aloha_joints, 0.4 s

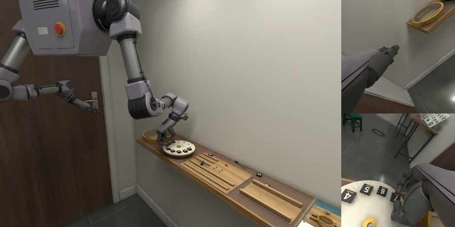R joints -11 15 100 40 -112 -121, 230 -311 35, -3 -10 -99, -65 76 -6, 6, tips 15 31 108, 22 58 110, 5 45 63, -12 43 56, -28 40 51. L joints -40 10 131 27 -58 -33, 241 239 108, 0 0 -100, -82 57 0, 29, tips 56 -104 75, 30 -143 96, 5 -153 102, -20 -145 97, -44 -123 85. Torso joints 660. Base. Camera -602 -667 466, 89 36 -28, 37 -93 0
[-0.690, 0.179, 2.285, 0.475, -1.020, -0.581, 0.31, 0.056, -0.104, 0.075, 0.030, -0.143, 0.096, 0.005, -0.153, 0.102, -0.020, -0.145, 0.097, -0.044, -0.123, 0.085, -0.197, 0.261, 1.751, 0.701, -1.954, -2.114, 0.06, 0.015, 0.031, 0.108, 0.022, 0.058, 0.110, 0.005, 0.045, 0.063, -0.012, 0.043, 0.056, -0.028, 0.040, 0.051, 0.660, 0.000, 0.000, 0.000]

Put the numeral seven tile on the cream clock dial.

[-0.690, 0.179, 2.285, 0.476, -1.020, -0.581, 0.30, 0.055, -0.104, 0.075, 0.030, -0.143, 0.097, 0.005, -0.153, 0.103, -0.020, -0.145, 0.097, -0.044, -0.123, 0.085, -0.205, 0.246, 1.747, 0.665, -1.929, -2.139, 0.00, 0.017, 0.037, 0.106, 0.021, 0.052, 0.107, 0.005, 0.045, 0.063, -0.012, 0.043, 0.056, -0.027, 0.040, 0.051, 0.660, 0.000, 0.000, 0.000]
